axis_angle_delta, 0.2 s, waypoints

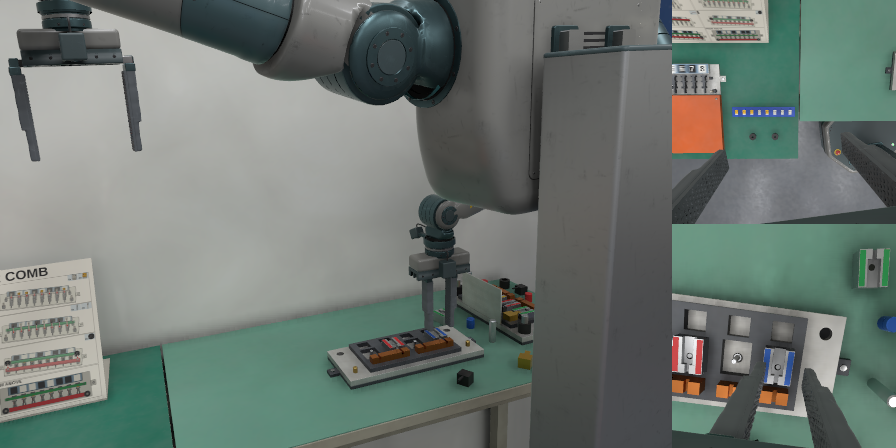R 420 -144 70, 1 0 -100, -16 -99 0, 42. L 401 529 534, 0 0 -100, 0 -100 0, 128. Base. Camera -500 593 608, 86 -45 -25, -48 -88 -5

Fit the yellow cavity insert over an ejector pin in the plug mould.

right position: -2.4 -4.7 2.3; rotation: -0.03 0.02 -1.00 3.3
left position: 0.0 -0.1 0.0
base: 0.0 0.0 0.0
